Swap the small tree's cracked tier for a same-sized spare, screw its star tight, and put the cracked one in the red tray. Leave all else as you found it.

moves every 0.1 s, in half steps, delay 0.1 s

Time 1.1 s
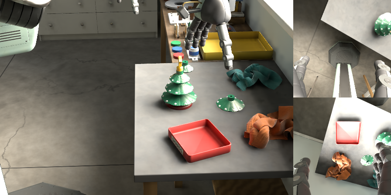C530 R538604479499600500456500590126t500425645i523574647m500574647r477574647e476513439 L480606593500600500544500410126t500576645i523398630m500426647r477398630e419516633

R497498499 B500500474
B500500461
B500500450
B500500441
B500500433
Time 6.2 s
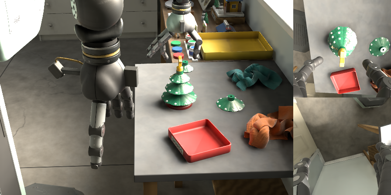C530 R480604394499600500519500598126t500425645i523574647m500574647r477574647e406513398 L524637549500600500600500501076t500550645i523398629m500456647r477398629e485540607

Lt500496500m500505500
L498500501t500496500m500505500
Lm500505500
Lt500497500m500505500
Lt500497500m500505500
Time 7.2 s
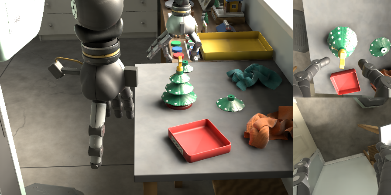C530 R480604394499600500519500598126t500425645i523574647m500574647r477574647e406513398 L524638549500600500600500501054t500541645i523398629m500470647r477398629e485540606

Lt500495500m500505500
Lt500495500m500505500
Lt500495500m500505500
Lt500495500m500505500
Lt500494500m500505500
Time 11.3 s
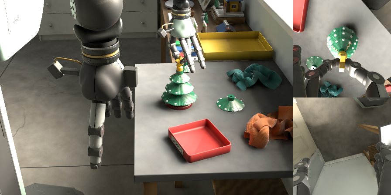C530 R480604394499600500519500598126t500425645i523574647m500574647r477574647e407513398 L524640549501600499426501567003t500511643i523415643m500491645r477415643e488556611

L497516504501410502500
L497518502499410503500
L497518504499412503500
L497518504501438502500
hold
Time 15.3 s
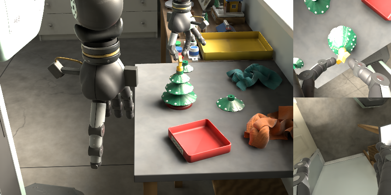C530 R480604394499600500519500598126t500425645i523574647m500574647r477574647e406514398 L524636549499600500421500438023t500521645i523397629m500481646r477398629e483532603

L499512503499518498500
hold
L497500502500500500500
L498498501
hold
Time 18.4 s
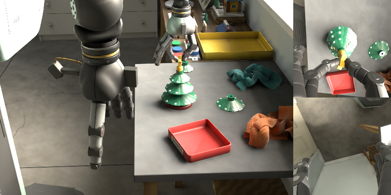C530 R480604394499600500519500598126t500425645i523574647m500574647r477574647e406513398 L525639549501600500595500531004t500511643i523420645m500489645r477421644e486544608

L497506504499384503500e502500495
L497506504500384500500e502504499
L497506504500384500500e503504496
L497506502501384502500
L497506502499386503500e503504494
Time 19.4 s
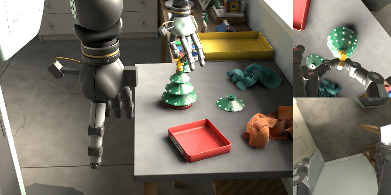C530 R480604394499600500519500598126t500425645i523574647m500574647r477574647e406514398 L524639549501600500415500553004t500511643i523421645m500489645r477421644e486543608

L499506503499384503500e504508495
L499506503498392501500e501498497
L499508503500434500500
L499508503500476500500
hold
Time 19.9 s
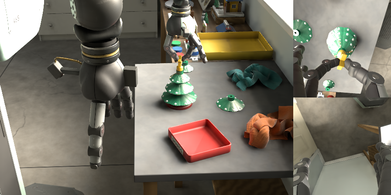C530 R480604394499600500519500598126t500425645i523574647m500574647r477574647e406513398 L524639549500600500400500492004t500511643i523421645m500489645r477421644e486544608

L499506503500500500500
hold
Lt500480490m500531482r500501501
L499502503t500493497m500511495r500501500
L497498504503504501500t500501500m500500501r500500499
L497498502503516501500m500499500r500499500
L498494501500536500500r500499500
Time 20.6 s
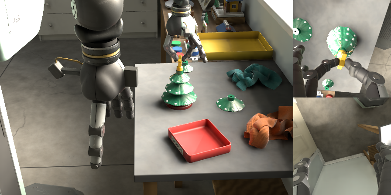C530 R480604394499600500519500598126t500425645i523574647m500574647r477574647e406513398 L524638549500600501400500500008t500513644i523421645m500487646r477421644e486543607

L499486503499570498500t500500499m500500499
L499480503500600500500t500502499m500498499e494472490
L498478501500614500500t500507500i500492496m500494500r500492496e492466486
L500480500500618500500t500509501i500486492m500493501r500486492e493470488
L498490501500616500500t500507501i500487492r500484491e495476487
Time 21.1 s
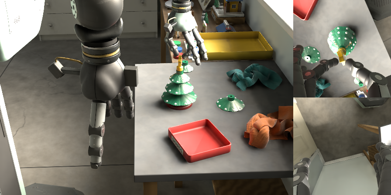C530 R480604394499600500519500598126t500425645i523574647m500574647r477574647e406513398 L525634549500600500443500582020t500520644i523411640m500482646r477411640e484537606

L498496501500618500500i500490493r500487491e495478487
L497500504500616500500t500501501i500491493r500490492
L497500504500616500500i500491493r500493494e501496493
L498498501500616500500
L498498501500618500500e502500495
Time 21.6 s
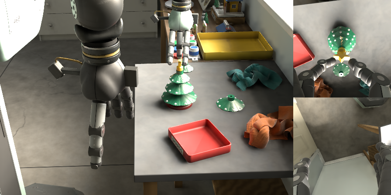C530 R480604394499600500519500598126t500425645i523574647m500574647r477574647e406514398 L525634549500600500547500588024t500522645i523398630m500480646r477399630e483533604

L498498501500616500500i500499499
L497500502500614500500r500499499e504506500
L498500501500616500500
L499500503500616500500i500498498e503502496
L499498503499618498500e502506499
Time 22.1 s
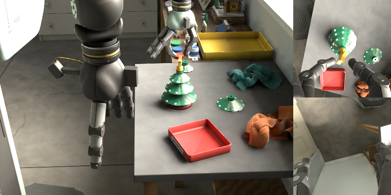C530 R480604394499600500519500598126t500425645i523574647m500574647r477574647e406513398 L525634549500600500600500500024t500522645i523399631m500480646r477398629e483532604

L497498502499618498500
L498498501500618500500e503504496
L498498501500618500500
L498500501500618500500e503504498
L498498501500616500500
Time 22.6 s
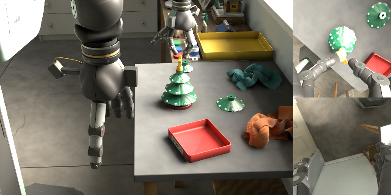C530 R480604394499600500519500598126t500425645i523574647m500574647r477574647e406513398 L524634549500600500555500416024t500522645i523399631m500480646r477397629e483533604

L497500504500614500500e503506498
L498498501499616498500
L497500502500618500500e502504499
L498500501500618500500e503506498
L499508503500618500500
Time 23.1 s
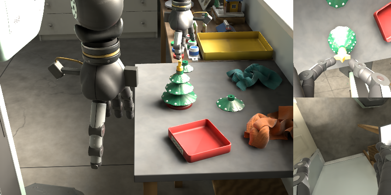C530 R480604394499600500519500598126t500425645i523574647m500574647r477574647e406514398 L524634549500600500452500412024t500522645i523399631m500480646r477397629e483533604

L499512503500610500500
L497516502500576500500
L498516501499540498500
L499510503499514498500
hold
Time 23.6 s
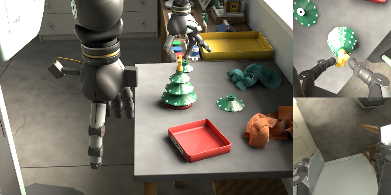C530 R480604394499600500519500598126t500425645i523574647m500574647r477574647e406514398 L525638549500600500411501455024t500522645i523399631m500480646r477397629e483532603

hold
hold
Lt500498500i500498498m500501500
L496500500498500501500t500495500m500504500
Lt500495500
Lt500495500i500498498m500504500
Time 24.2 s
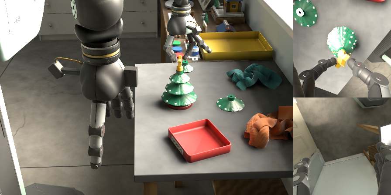C530 R480604394499600500519500598126t500425645i523574647m500574647r477574647e406514398 L524638549500600500411500455017t500518645i523400631m500483646r477397629e483533603

Lt500495500m500504500
Lt500495500m500504500
Lt500495498m500507498r500500501
L499500503500496500500t500485493i500501500m500523489r500504504
L499502503500476500500t500475486i500503503m500537477r500506505
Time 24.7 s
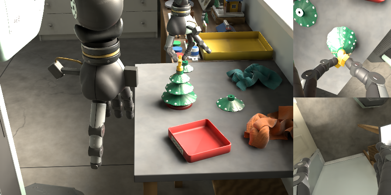C530 R480604394499600500519500598126t500425645i523574647m500574647r477574647e406514398 L524638549500600500411500454009t500513645i523401632m500487646r477398629e483533603

L498502501500452500500t500473484i500505504m500538474r500508506
L498502501500422500500t500473485i500505504m500537476r500507505
L498504501500398500500t500474485i500505504r500507505
L499506503501384502500i500505503r500507504
L499508503501382502500r500507504e508524502
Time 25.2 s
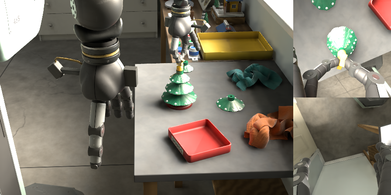C530 R480604394499600500519500598126t500425645i523574647m500574647r477574647e406514398 L524639549500600500468500405004t500511643i523409639m500489644r477409638e485538606

L499506503500382500500i500503502r500507504e506522503
L499506503500382500500t500475486i500506503r500507504
L499506503501386502500
L498506505501384502500r500506503e505518502
L497506504500384500500i500505502r500505502e502502499
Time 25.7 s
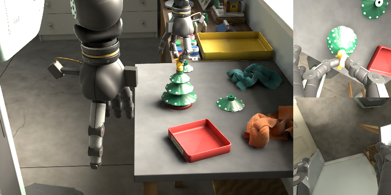C530 R480604394499600500519500598126t500425645i523574647m500574647r477574647e406514398 L524639549500600500576500435004t500511643i523417643m500489644r477420644e486543607

L497506504500382500500i500505502
L497506504501382502500e503502496
L497506504501384502500e502500495
L497506504500384500500e502506499
L496506505500382500500e502504499
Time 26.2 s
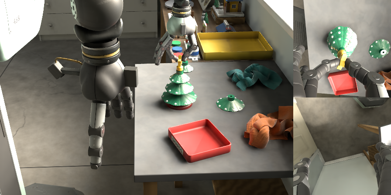C530 R480604394499600500519500598126t500425645i523574647m500574647r477574647e406514398 L525639549500600500596500528004t500511643i523421644m500489644r477422645e486543607

L496506505501382502500
L497506502501384502500e503502494
L495506503500382500500e501500497
L495506503500384500500e501500497
L497506502499384503500e502500495
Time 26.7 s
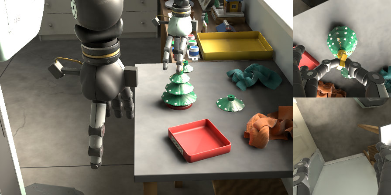C530 R480604394499600500519500598126t500425645i523574647m500574647r477574647e406514398 L525639549500600500509500600004t500511643i523421644m500489644r477422645e486543607

L497506502499382503500
L497506502500382500500e503504496
L497506502500384500500e503502496
L497506502501384502500e504506495
L498506501499386503500e503502494
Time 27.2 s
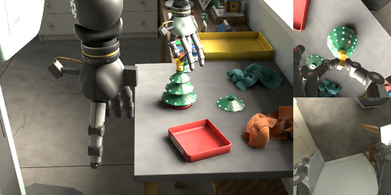C530 R480604394499600500519500598126t500425645i523574647m500574647r477574647e406513398 L524639549500600500416500554004t500511643i523421644m500489644r477422645e486543608

L498506501500384500500
L498506501500390500500e504514500
L498506501500434500500
L498506501500476500500
hold
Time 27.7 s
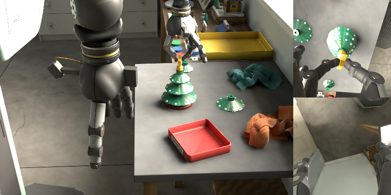C530 R480604394499600500519500598126t500425645i523574647m500574647r477574647e406513398 L524638549500600500400500493004t500511643i523421644m500489644r477422645e486544608

hold
L498502501t500481490i500501501m500529484
L498498501501504502500t500493497i500501500m500511496
L498496501501516502500t500501500i500500499m500501500
L497494499500536500500i500499500m500499500
L497486499499570498500i500499500
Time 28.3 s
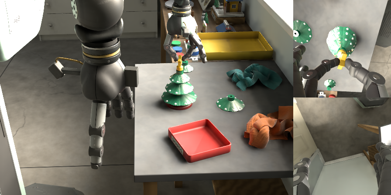C530 R480604394499600500519500598126t500425645i523574647m500574647r477574647e406513398 L524638549499600500400499506008t500513644i523421644m500488645r477422645e486543607

L498478501499600498500t500500499e494470490
L500476500500612500500t500503500i500499499m500497500r500498499e492466486
L500480500500616500500t500507500i500491495m500493500r500491496e492468486
L498490501498616501500t500508501i500484491m500493501r500484491e495476487
L499496503500618500500i500484490e496480489
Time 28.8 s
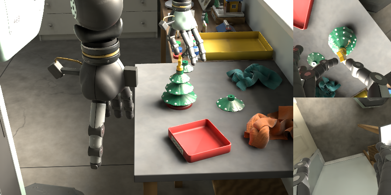C530 R480604394499600500519500598126t500425645i523574647m500574647r477574647e406513398 L524633549499600500453500588019t500518644i523413640m500482645r477414641e484535605

L497500504500616500500i500487491r500488492
L497498502500618500500i500491493r500491494
L498498501499616498500r500493495e501494493
L498498501499616498500i500497497r500495496
L497500504500618500500e503506498
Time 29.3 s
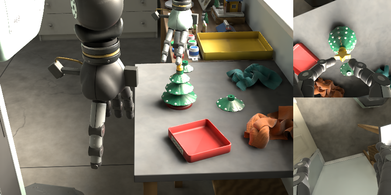C530 R480604394499600500519500598126t500425645i523574647m500574647r477574647e406513398 L524633549500600500565500576024t500522645i523399630m500480646r477399631e483532604

L499500503500618500500r500498498
L499500503500616500500e503508498
L498498501500618500500i500499500
L497500502500618500500e503504496
L498498501497618499500
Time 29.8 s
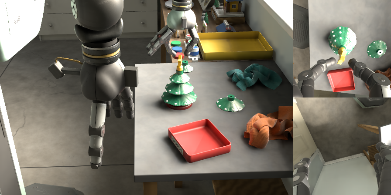C530 R480604394499600500519500598126t500425645i523574647m500574647r477574647e406514398 L525633549500600501599500488024t500522645i523397628m500480646r477398629e483532604

L498498501498616501500e504506500
L498498501500616500500
L498500501499616498500e503502496
L498498501499614498500e502504499
L497498502500618500500
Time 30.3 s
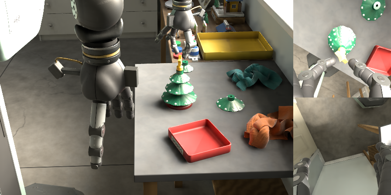C530 R480604394499600500519500598126t500425645i523574647m500574647r477574647e406513398 L525633549499600500536500407024t500522645i523397629m500480646r477398629e483533604

L497498502500618500500e503502496
L498498501499616498500
L499502503497614499500e503508501
L499506503500616500500
L497514504500610500500
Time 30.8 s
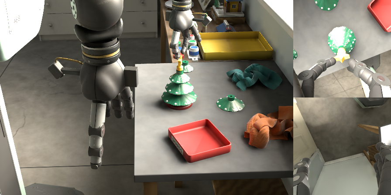C530 R480604394499600500519500598126t500425645i523574647m500574647r477574647e406514398 L525634549499600500434500425024t500522645i523397629m500480646r477398629e483532604

L498516501500578500500
L497516502500538500500
L498510501500514500500
hold
hold
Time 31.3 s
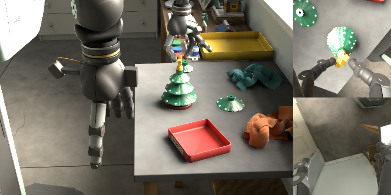C530 R480604394499600500519500598126t500425645i523574647m500574647r477574647e406513398 L525637549499600501411500455024t500522645i523397629m500480646r477398629e483532602

hold
L497498504497500499500t500497500m500502500
L497500506t500496500m500504500
L498500505499500498500
Lt500496500m500504500
Lt500496500m500504500
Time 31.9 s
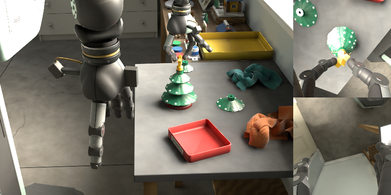C530 R480604394499600500519500598126t500425645i523574647m500574647r477574647e406514398 L524638549500600500411500455018t500519645i523397629m500483646r477398629e483532604

Lt500496500m500504500
Lt500500501m500501500
Lt500490496i500502501m500516493r500503502
Lt500479490i500505504m500531483r500506505
L498500501500496500500t500476487i500506505m500534479r500506505
L497500502500476500500t500484492i500506505m500523488r500506505
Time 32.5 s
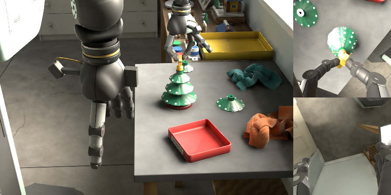C530 R480604394499600500519500598126t500425645i523574647m500574647r477574647e406514398 L525638549500600500411500454005t500513643i523402633m500490644r477402633e483532603

L497502502500452500500t500489496i500506505m500515494r500506505
L498502501500422500500i500507505r500507505
L498504501498400501500t500487495i500507504m500518492r500507504
L498508501498390501500t500484493i500507504m500522489r500507504
L499510503500388500500t500482491i500507504m500526486r500507504
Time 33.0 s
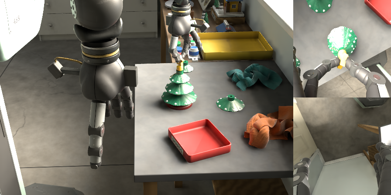C530 R480604394499600500519500598126t500425645i523574647m500574647r477574647e406514398 L524638549500600499456499410005t500513644i523411639m500490645r477412640e484538606

L499510503501386502500t500479489i500507504m500530482r500507504e508524502
L499508503499386503500t500477488i500507504m500533480r500507504e506522503
L499508503499386503500t500475486m500536477e506524503
L499508503500386500500i500504502r500503501e506524503
L500508504500388500500e503506498
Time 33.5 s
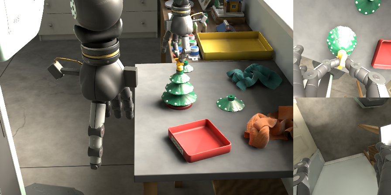C530 R480604394499600500519500598126t500425645i523574647m500574647r477574647e406514398 L524638549500600499557499418004t500512643i523420644m500490644r477420645e485543608

L500508504499388503500r500502500e503502496
L499508503499388503500e504506495
L500508504501386502500e503504496
L498508505501386502500e503508498
L497508504500386500500e502500495
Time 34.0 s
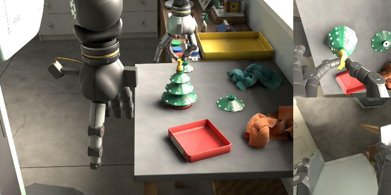C530 R480604394499600500519500598126t500425645i523574647m500574647r477574647e406513398 L524638549500600499600500508004t500511643i523421645m500490644r477423645e486543608

L498508505500386500500e503504496
L497508504499386503500e504514500
L497508504499386503500e504508495
L497508504501388502500e503504496
L497508504501388502500e503504496
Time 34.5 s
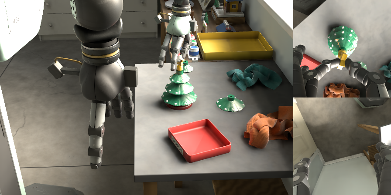C530 R480604394499600500519500598126t500425645i523574647m500574647r477574647e406514398 L525638549500600499543500590004t500512643i523422645m500490644r477423645e486543608

L497508504499386503500e502504499
L497508504499386503500e503508498
L497508504501386502500e501498497
L497508504501388502500e503502496
L497506504500394500500e503510501
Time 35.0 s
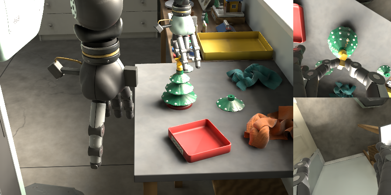C530 R480604394499600500519500598126t500425645i523574647m500574647r477574647e406513398 L525638549500600499434501575004t500512643i523422645m500490644r477423645e486542608

L497502504500434500500
L497498504500476500500e500494496
L497492504
L497486502t500478488i500501500m500533480e496480493
L497480502t500483492i500502501m500526487r500502501
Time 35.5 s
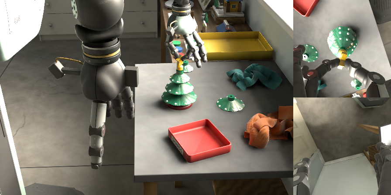C530 R480604394499600500519500598126t500425645i523574647m500574647r477574647e406513398 L525637549500600499415501552004t500512643i523422645m500490644r477423645e485540608

L497480502t500489495i500503501m500518492r500503502
Lt500491496m500516493r500502501
Lt500490496i500501500r500499500
Li500499499
L498498501
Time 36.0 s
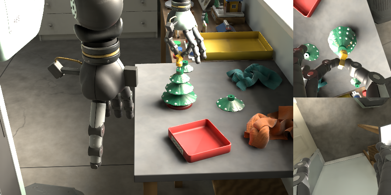C530 R480604394499600500519500598126t500425645i523574647m500574647r477574647e406513398 L524634549501600499415501552005t500512644i523425646m500489645r477424646e484539608

L497496502
L496480509501498502500
L494472522501496502500
L487490551500492500500
L478524579500488500500
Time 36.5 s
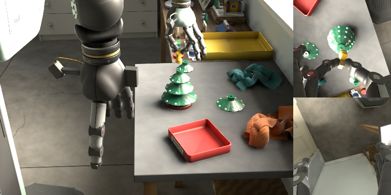C530 R480604393499600500519500598126t500425645i523574647m500574647r477574647e406513398 L523631554500600500413500550005t500512644i523424645m500490645r477423646e482538613

L473554600500486500500e472532573
L472576602500484500500e470540574
L475598587500482500500e479552557
L482612565500484500500e491560537
L487614539500486500500t500487494i500499500m500519491r500499500e504570519
